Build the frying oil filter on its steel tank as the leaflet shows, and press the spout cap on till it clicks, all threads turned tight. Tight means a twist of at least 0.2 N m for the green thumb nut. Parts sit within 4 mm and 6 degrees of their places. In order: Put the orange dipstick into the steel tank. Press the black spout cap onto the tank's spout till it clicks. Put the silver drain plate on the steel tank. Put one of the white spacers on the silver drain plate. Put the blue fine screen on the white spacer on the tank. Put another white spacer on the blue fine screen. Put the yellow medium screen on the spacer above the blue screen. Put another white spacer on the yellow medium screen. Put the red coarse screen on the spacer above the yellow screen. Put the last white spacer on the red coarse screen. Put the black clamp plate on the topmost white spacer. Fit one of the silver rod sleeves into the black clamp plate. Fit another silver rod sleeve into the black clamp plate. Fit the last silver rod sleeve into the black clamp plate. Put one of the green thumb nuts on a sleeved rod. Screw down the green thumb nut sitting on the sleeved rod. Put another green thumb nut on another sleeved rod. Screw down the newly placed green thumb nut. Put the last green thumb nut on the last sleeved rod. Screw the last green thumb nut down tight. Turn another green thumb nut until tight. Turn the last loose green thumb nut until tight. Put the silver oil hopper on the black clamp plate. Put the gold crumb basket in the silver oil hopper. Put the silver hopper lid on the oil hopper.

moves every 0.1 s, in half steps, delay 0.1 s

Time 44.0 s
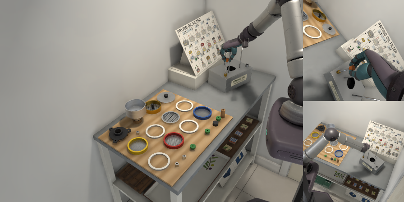C536 R594672578501599517411493545009t514535625i524559625m506560625r490543556l478541551e621567491

R500546496
R500568496
R502574498
R502570498
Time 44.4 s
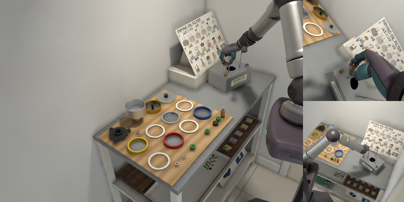C536 R594682578501599517411493545009t514535625i524559625m506560625r490543556l478541551e622572496

R502562498
R500548496
R502532496
R500516498
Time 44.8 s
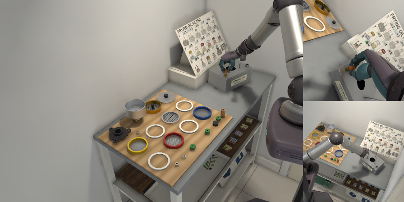C536 R594691578501599517411493545009t514535625i524559625m506560625r490543556l478541551e624577500

hold
hold
hold
Rt501510497i498493498m501498499
Rt500503499i499498499m500499500
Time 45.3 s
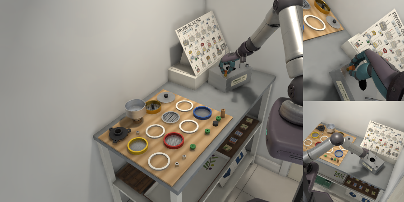C536 R594692578501599517411493545009t514535625i524559625m506560625r490543556l478541551e624578501

Rt500499500i500501500m500501500
R502498496t500497500i500503500m499503500
Rt500495500i500505500m500505500
Rt501487499i500512499m500513500r500500503l500500503
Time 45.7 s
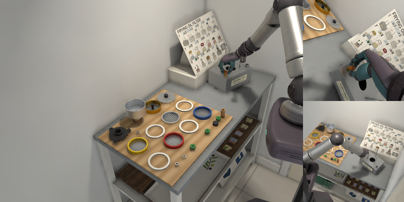C536 R594692578501599517411493545015t514532625i524562626m506562625r490543556l478541551e624578501

Rt501490500i500509500m500509501r500499504l500499503
Rm500504500r500498507l501498506
Rt500499500r500499504
Rr500501503l500500503
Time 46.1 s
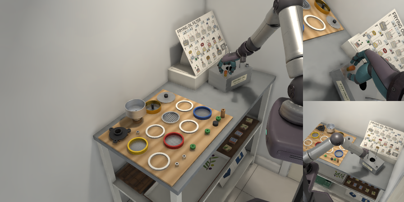C536 R594692578501599517411493545035t515522625i524572626m506572625r490541562l479540556e624578501

Rr500500502l500500502
hold
hold
R497472490t500496500i500504500m501504500r500499501l500500501
R494450476500498500500
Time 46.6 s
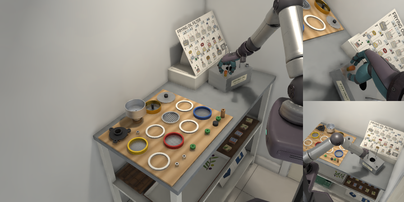C536 R594692578501599517411493545034t515522624i524572626m506571625r490541564l479539559e624577500

R482454443498492500500r500499501
R469482408496484500500m500501500e495458464
R459510385494476500500e498470472
R456526377492470501500
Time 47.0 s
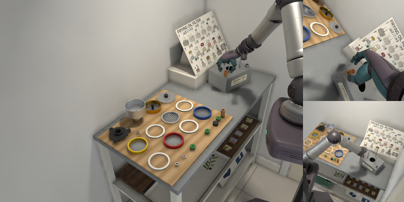C536 R591686570500599516409493541042t515518624i524576626m507575625r490540566l478539560e623571495

R456534377492466499500
R458536377492464499500
R456536377492462499500
R456536377490462497500
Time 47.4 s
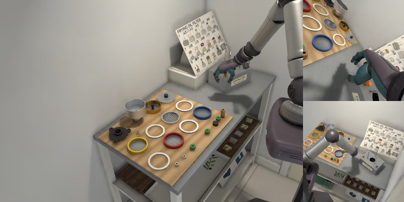C536 R582692546497599512402495521042t515518624i524576626m506575625r490540566l478539560e623568492

R456536377490462497500
R456536377490462497500e474506506
R456538377492462497500e473510508
R457540379492462497500e469514512
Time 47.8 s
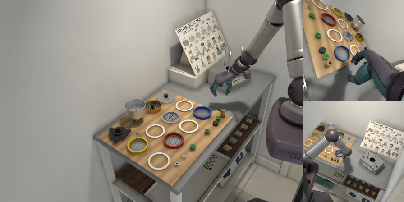C536 R575698528497600506400497501042t515518624i524576626m506575625r490540566l478539560e621568493

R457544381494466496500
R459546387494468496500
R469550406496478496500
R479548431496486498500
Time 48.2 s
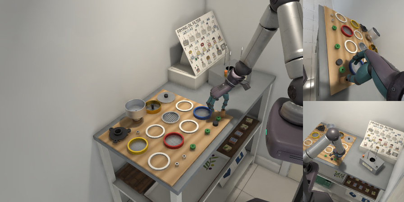C536 R568706507499600502402499480042t515518624i524576626m506575625r490540566l478539560e617572496

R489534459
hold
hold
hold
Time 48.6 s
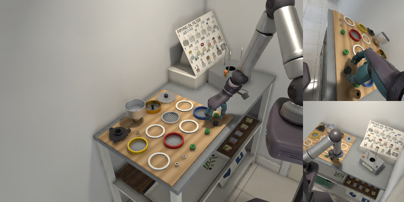C536 R565712499500600500403500474042t515518624i524576626m506575625r490540566l478539560e616577500

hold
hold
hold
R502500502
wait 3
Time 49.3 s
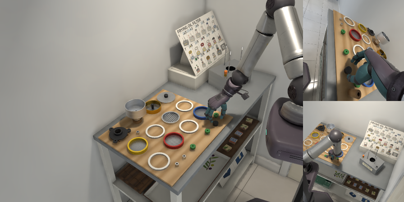C536 R565713499500600500403500474042t515518624i524576626m506575625r490540566l478539560e616577500

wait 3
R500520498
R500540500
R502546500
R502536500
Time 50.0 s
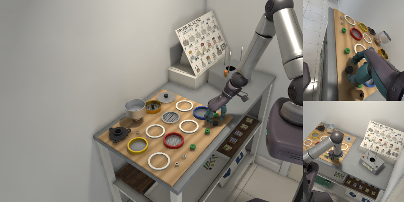C536 R565717499500600500403500474042t515518624i524576626m506575625r490540566l478539560e617580502

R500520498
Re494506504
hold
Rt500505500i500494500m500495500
